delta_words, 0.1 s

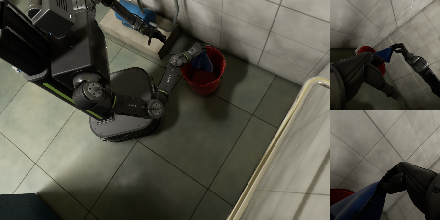R -15 1158 732, 48 80 37, 63 -60 48, 0, tips 16 36 103, 18 45 106, 6 41 105, -10 43 100, -22 45 91. L -274 1169 815, 21 -3 -98, -96 -20 -20, 81, tips 13 10 103, 18 -89 104, 3 -89 105, -11 -90 102, -24 -88 86. Camera 1591, -18 93 31, 98 19 0

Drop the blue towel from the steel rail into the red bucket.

R right 0t501527485i498481491m498491495r500501500l499502501 L right 0 tipaway 0
